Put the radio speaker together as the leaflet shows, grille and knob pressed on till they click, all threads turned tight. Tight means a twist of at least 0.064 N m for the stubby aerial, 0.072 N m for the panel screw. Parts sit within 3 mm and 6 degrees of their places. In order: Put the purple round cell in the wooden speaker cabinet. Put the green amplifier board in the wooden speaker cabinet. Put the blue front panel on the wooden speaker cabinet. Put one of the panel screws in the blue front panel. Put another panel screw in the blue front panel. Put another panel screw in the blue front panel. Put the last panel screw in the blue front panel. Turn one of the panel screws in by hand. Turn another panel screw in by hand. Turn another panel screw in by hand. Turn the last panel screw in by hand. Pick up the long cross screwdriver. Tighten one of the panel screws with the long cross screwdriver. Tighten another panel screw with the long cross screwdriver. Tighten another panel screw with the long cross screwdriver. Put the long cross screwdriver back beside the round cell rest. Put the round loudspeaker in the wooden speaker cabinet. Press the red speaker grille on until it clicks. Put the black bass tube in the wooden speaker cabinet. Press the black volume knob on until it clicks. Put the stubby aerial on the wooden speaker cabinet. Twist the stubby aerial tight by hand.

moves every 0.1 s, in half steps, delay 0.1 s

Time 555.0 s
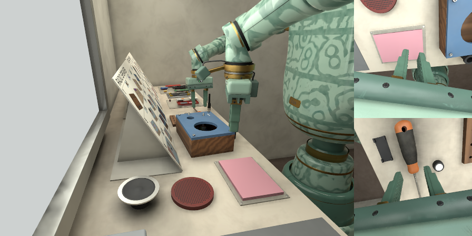C521 R522575471502600492402500483042e567507529 L535554370500600500517500598018e556475305

R501536502
R501526502
R502514499
hold
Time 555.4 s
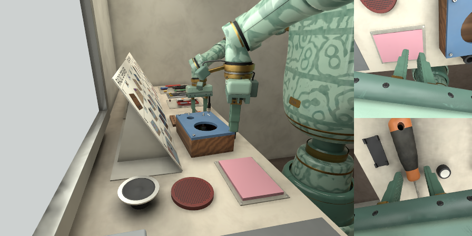C521 R522582471502600493401500483042e568509528 L535554370500600500518500598018e556475305

hold
R500498500501500502460 L500500500500500500540
R500498500501500502460 L500500500500500500540
R500500500500500500463 L502498499500500500533
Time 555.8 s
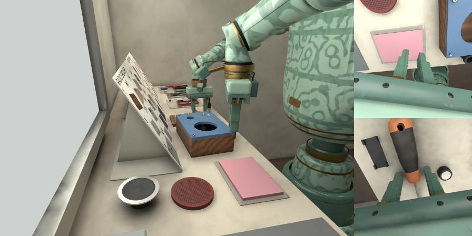C521 R522582471501600493401500483037e568510528 L535554370500600500518500598027e556475305

L502498499
hold
L499496503503512507500
L496490506504524516500
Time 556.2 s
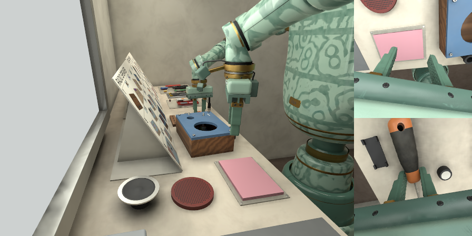C521 R522582471501600493401500483026e568510528 L535554370500600500519500598060e557475305

L493482509506530519500
R500498500 L492474512506532519500
R502474499496500500500 L492464516506532519500
R500444496493500499500 L491456519508532520500
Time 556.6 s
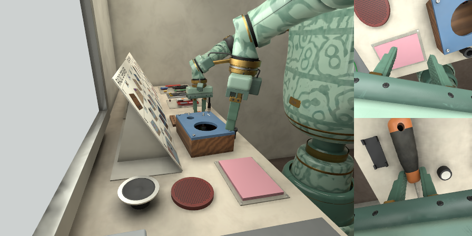C521 R522582471501600493401500483026e568509529 L533550372486599506541500591060e559475301

R501418482488500496500 L492452523510532520500
R504406464481500495500 L491448525511532517500
R503408445476500495500 L490444528513532516500
R504416431476500495500 L492442527513532516500
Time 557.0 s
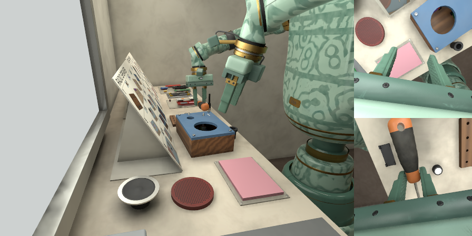C521 R523564465503598481401500483026e567502531 L531539378476595519562500579060e563473298

R506424420477500497500 L492440527513532516500
R506430411477500497500 L492440527514532514500
R504438405476500495500 L493442529516532513500
R505446403476500495500 L494444528518532512500
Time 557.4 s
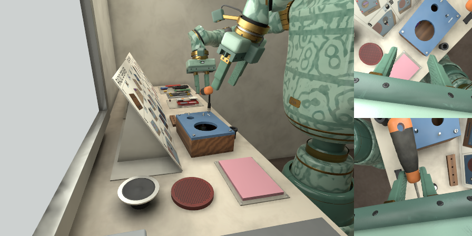C521 R523550450505594467401500483026e562500527 L529528383472590533577500564060e565472296

R504448401474500495500 L495448526518532512500
R506452400474500495500 L497450525517532510500
R505456403474500495500 L498456522519532509500
R504460410472500496500 L499464518521532509500
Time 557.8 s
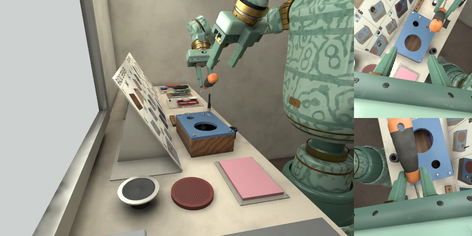C521 R524539428509586450401500483026e555501518 L528516389475583551590500544060e567473293

R504468427470500495500 L502474514520532507500
R504474446470500495500 L503482512518532506500
R502486473479500496500 L501488508512522504500
R501496491
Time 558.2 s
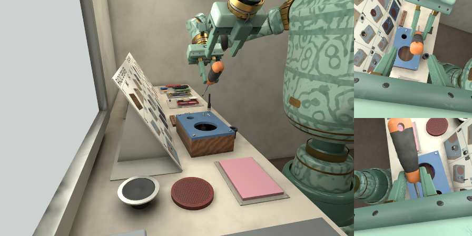C521 R525531411512572432402500483026e552507511 L528510393487572568598500519060e569478291

hold
hold
hold
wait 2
R503500501
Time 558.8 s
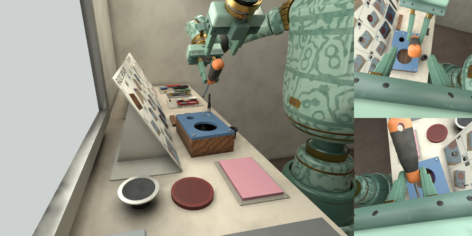C521 R525531411513571431402500483026e552507511 L528510393488571569598500517060e569479291

hold
hold
L505520513503500501500
L508540525504502500500e490516508
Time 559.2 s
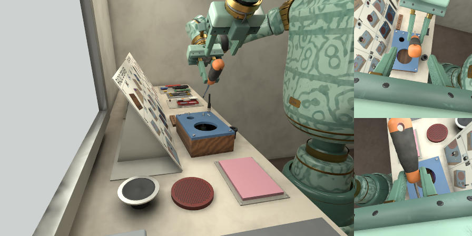C521 R525531411513571431402500483026e552507511 L528510393488571569598500517060e569479291

L503546533
L496540536
L494538537
L496536536
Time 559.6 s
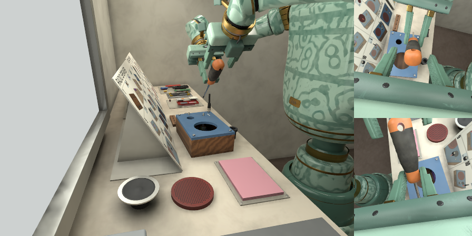C521 R525531411513571431402500483026e552507511 L528520400489570571599500516060e565482295

L497532534
L496526528
L498514516
L500504504
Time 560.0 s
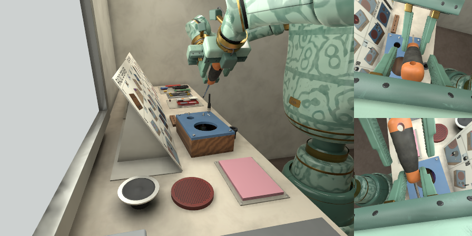C521 R525531411513571431402500483026e552507511 L527526407489570571599500516060e560486300

hold
hold
L502498499500500500460
L502498499500500500460
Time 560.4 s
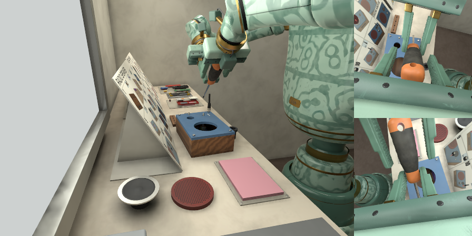C521 R525531411513571431402500483026e552507511 L527526407488570571599500516060e560487301

L500500500500500500460
L500500500500500500467
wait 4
R502498499498500501524
hold
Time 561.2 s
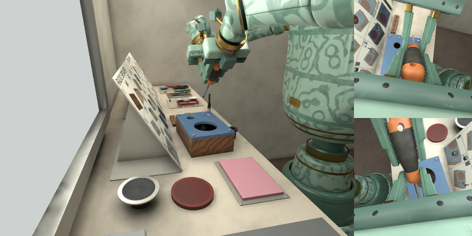C521 R525531411513571431402500483026e552507511 L527526407489570571599500516033e560487301

hold
L503498501
R498490512
R495470530
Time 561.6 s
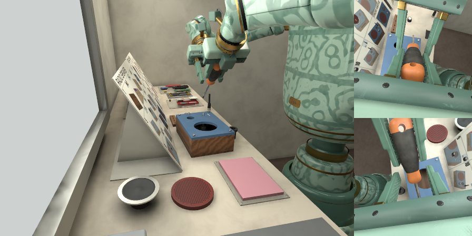C521 R525531411512570430402500483050e552508511 L527527407488570571599500516033e560487301

R492464553 L504498498493506499500
R488474570 L507500497481516497500
R484494582 L513500495475524497500
R483516589 L516498491473526498500
